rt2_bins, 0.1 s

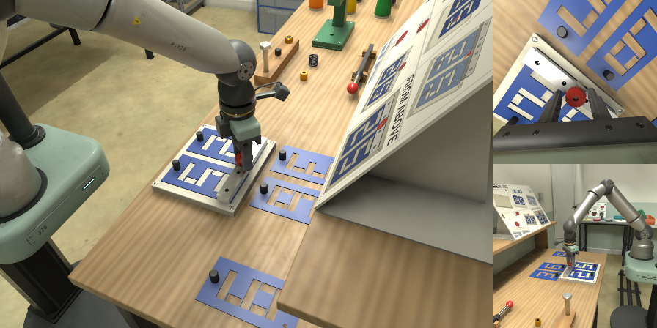R 464 267 55, 0 0 -100, 72 -70 0, 43. Base. Camera 745 -244 600, -34 63 -70, 91 42 -6

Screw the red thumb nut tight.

0 128 128 128 128 128 128 248 128 128 128
